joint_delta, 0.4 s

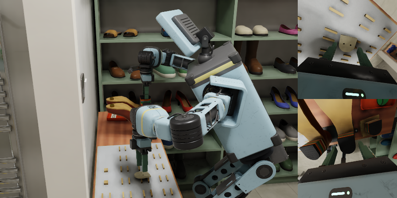R joints 125 36 -80 116 -81 100 -116, 435 -133 194, 1 0 -100, 29 -96 0, 66. L joints 127 75 -109 131 -100 91 -94, 365 368 56, -6 19 -98, -47 86 20, 63. Torso joints 363. Base. Camera 170 1432 723, 15 -93 -33, -99 -16 0

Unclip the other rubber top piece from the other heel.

R523404513473525509577500
